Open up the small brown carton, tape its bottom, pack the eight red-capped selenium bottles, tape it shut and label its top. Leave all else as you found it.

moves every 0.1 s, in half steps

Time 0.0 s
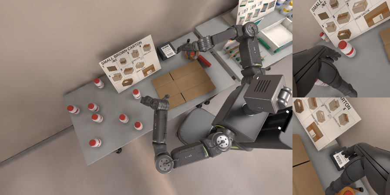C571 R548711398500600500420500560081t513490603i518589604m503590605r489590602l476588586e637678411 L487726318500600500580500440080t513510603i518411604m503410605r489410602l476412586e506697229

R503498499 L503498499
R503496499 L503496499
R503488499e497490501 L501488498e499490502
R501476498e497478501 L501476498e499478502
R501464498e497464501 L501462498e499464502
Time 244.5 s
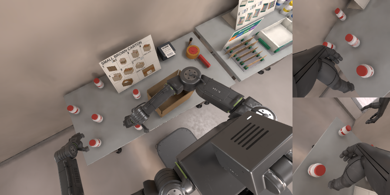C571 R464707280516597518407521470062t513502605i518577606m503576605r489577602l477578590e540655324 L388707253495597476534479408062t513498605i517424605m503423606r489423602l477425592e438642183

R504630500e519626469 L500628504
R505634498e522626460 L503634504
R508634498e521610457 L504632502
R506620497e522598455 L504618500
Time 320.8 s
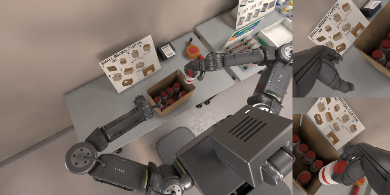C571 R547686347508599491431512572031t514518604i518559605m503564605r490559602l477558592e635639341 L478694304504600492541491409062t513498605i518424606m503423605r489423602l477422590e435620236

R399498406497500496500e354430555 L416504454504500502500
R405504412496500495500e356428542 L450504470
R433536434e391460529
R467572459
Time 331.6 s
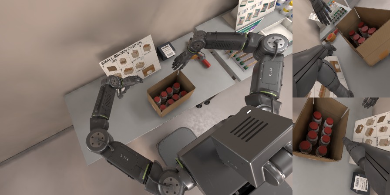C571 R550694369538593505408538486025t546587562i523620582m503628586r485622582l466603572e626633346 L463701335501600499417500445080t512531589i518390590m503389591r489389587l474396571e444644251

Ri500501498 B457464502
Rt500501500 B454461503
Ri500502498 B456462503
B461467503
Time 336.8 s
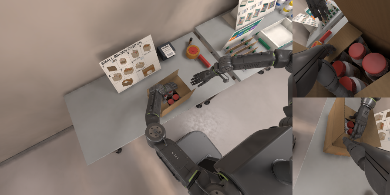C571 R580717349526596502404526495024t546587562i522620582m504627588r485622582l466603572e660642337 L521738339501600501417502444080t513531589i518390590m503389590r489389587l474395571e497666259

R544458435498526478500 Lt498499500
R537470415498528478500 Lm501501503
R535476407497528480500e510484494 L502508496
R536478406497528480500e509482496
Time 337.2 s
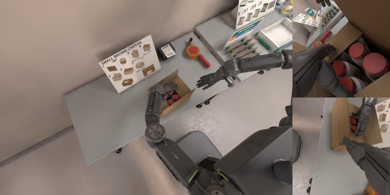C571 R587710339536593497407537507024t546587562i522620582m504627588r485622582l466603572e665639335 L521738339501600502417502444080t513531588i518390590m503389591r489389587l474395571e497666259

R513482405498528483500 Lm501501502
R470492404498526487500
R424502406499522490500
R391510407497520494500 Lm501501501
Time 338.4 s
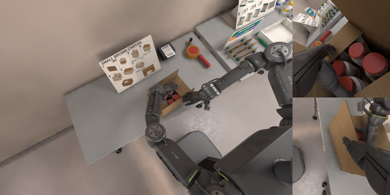C571 R560711311538591486415541532024t546587562i522620582m504627588r487619585l466603572e628638341 L521738339501600501417501444080t513531590i518390590m503389591r489389587l474395571e497666260

R478522540507500520500r498503496
R478528540509502521500
R479532539509502521500m500502497r496506493 Lt499500500m502502502
R480536537509502521500r495506493
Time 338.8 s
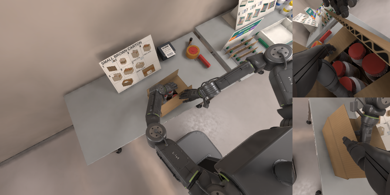C571 R556714316528595489411530534023t546587562i522620582m504626589r489617587l466603572e631642341 L521738339501600501417501444080t512531589i518390590m502389591r489389587l474395571e497666260

R481540535507500520500m499503495 Lm503502502
R482542533507500520500m498504494r494506493
R485538528505500516500m498504494r493507491
R491528520m498504493r494506492 Lt498499500
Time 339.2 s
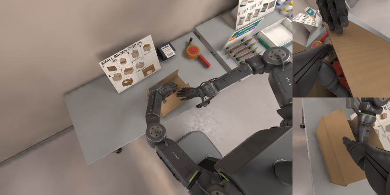C571 R553720321518598493408520534023t546587562i522620582m505626589r486621582l466603572e633647341 L521738339501600501417502444080t512531589i518390590m503389591r489389587l474395571e497666260

R496516511502502505500m498504493
Rm497505492r501500501 Lt499499500
Rm496505492r503498504
Rm495505491r503497505
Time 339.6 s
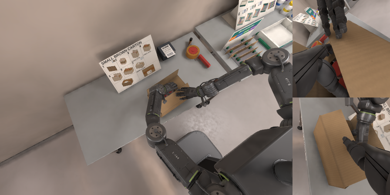C571 R553722322516599494408517535024t546587562i522620582m506627589r483624578l466603572e634648341 L521738339501600501417502444080t512531588i518390590m503389591r489389587l474395571e497666260

Rm495505491
R500504500500502500500m495504492r501499501 L501492498
R502508501501502503500m495501495r500501499 L501458498m503502502
R504510497502500505500m496501496r500501499 L501420498
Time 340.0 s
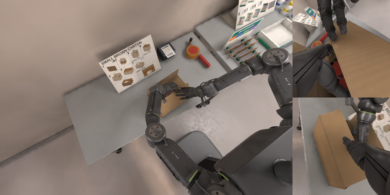C571 R552722323515599495408516535026t546587562i522620582m503632579r485623581l466603572e634649341 L521737339500600501417501444080t512531588i518390590m504390591r489389587l474395571e497665260

R504514497503500506500m497501498r500499500 L502392496
R503516495502500505500m498500500r500499500 L498388499504500505500t500500501m499500500e465430490
R502520496m499500502e498512499 L492404507515500510500t501500500m498499499e468434487
R501524498m500499503r500498502e496510500 L487424516526500519500
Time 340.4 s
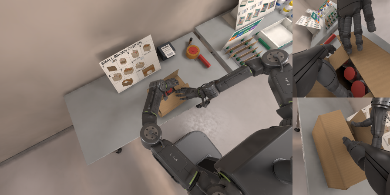C571 R553724323510599496407511535027t546587562i522620582m500633577r485624578l466603572e636651341 L521721340498600503417500444080t512531589i518390590m505391592r489389587l474395571e491655258

R500526500m501498504r500495506 L481438522533500523500m499499499
R500528500499500497500m501497505 L479444525538500526500m499499499
R501528498m502497506r501494508 L479446525540500527500
R504530497m502497506 L474454536535500524500
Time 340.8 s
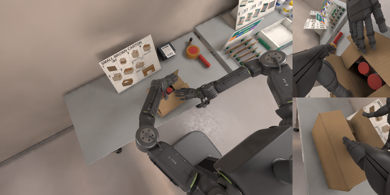C571 R552727323509600497407510536027t546587562i522620582m501634578r484624578l466603572e636653341 L517712344485597521417500444080t513531589i518390590m503389591r489389587l474395571e487647255

R505532496m503496507 L459472558
R506536494r501495506 L445488579
R506538494m503495507r501494506 L435500594505500503500
R507536492m503495507r501494507 L442524585
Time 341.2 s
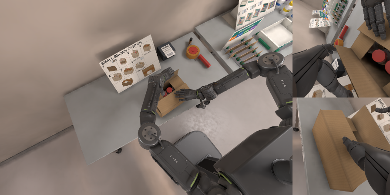C571 R552731323509600497407510536027t546587562i522620582m502634579r485623580l466603572e635655340 L510708355479593530417500444080t513531589i518390590m503389591r489389587l474395571e492650259

R507526492m503493509 L465564552
Rm503492510 L491582513e548556529
Rm503490511 L511566479
Rm503490512 L524536461
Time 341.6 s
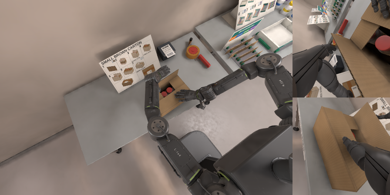C571 R552734323509600497407510536027t546587562i522621582m503633581r485622582l466603572e635657340 L506717362479593531417500444080t513531589i518390590m503389591r489389587l474395571e500658265

Rm502490511r501496504 L531510451
Rm502490511r502496504 L533502447
Rm502491509 L536508447
Rm502492509 L536512447
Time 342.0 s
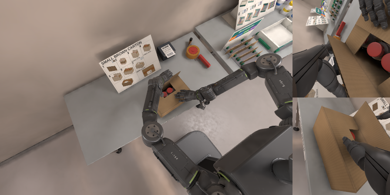C571 R552734323509600497407510536025t546587562i522621582m505629585r486619585l466603572e635657340 L511720355479592531418500443080t513531589i516390590m503389591r489389587l474395571e493655259

Rm501491509 L535516448i503500500e476486478
Rr499499501 L532522449e480488482
Rm500490509r499499500 L528528456t501501500
Rm499492507r499502498 L527534460i505500500
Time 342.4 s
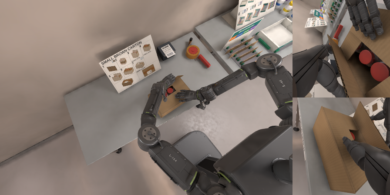C571 R553734323509600497407509536024t546587562i522621582m506628586r487618586l466603572e635657340 L515722348479593531418500443080t510531589i515390589m503389591r489389587l474395571e489653256

Rr499501499 L525538463
Rm499492508r499501499 L522544469t505501500i506500500
Rm499492508r499502497 L517548473i507500500
Rr499503497 L513550480t504500500i507500501
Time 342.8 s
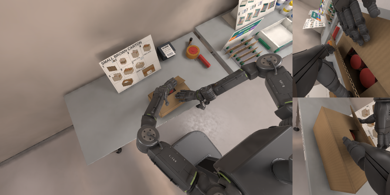C571 R552734322509600497407509535025t546587562i522621582m505629586r486619585l466603572e635657340 L518727344479593531418500443080t511531589i515390589m503389591r489389587l474395571e488653255

Rm499491509 L511552483i508500501
L509548487
Rm498491509 L508534490t504500500i507501501
hold
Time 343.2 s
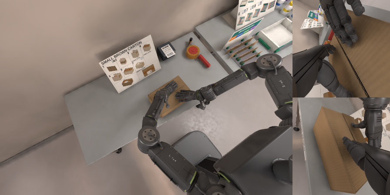C571 R552734322509600497407509535025t546587562i522621582m504628586r485622582l466603572e635657340 L519734342479593531417501444080t512531589i518388588m503389591r489389587l474395571e489658254

Rm499492508 Li505502502
Rm499492508 Lt505500500i505503503
L502508496
Rm499492508 Li505504503
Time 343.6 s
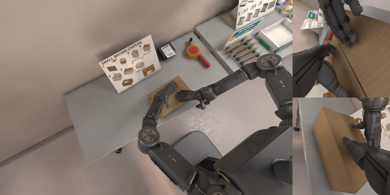C571 R552734322509600497407510535025t546587562i522621582m504629586r485622582l466603572e635657340 L519735342480593532417501444080t512531588i518388588m503389591r489389587l474395571e489658254

R505498496 L500502500
R509484491 L495486504i505505503
R512468486e504476505 L492470510t506500501i505505504e502484505
R515454481m499493508e506468506 L491456513e501476507
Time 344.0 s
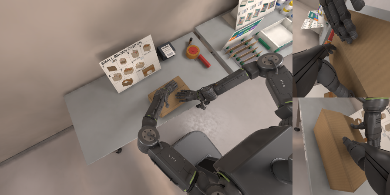C571 R553731321510599497407510535024t546587562i522621582m503627587r485622582l466603572e636656340 L519732343480593531417501444080t516532589i521389589m503389591r489389587l474395571e489657254

R516448479m499494507e507468504 L488448514
R516448479m500494506e509466505 L487446516t500499500i501504503
R525440488m500496504 L484438505t497500500i500504503
R541424504m500498501 L479422480t496500500
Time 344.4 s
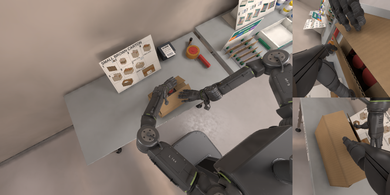C571 R556723319510599496407511536021t546587562i522621582m503622593r485622582l466603572e638651341 L517724345479593531417501444080t516531589i522392592m503389591r489389587l474395571e488653255

R559406521m500502498 L476406453t496500500i499503501
R573396529m501506494 L475394434i499501500
R579390534m501506494 L474390427i496497498
R581390535 L473388424i497496497e458430422
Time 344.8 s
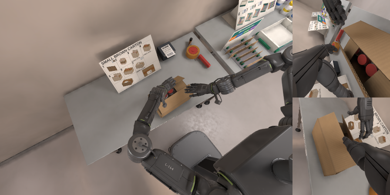C571 R566708324510599496407511536024t546587562i522621582m504627588r485622582l466603572e651642339 L512709336479592532417500444080t513531589i519392591m503389591r489389587l474395571e481642246

R569404533m500502497 L476404435e468440433
R546434520 L484434455i499499499e481460455
Le492478477
R510486503
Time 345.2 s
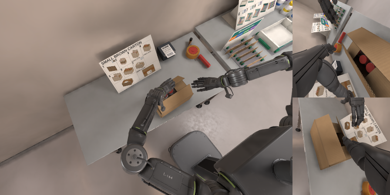C571 R573698327510599496407511535025t546587562i522621582m504629586r485622582l466603572e663637335 L510699329479592532417500444080t513531589i518390590m503389591r489389587l474395571e477634237

hold
hold
hold
hold
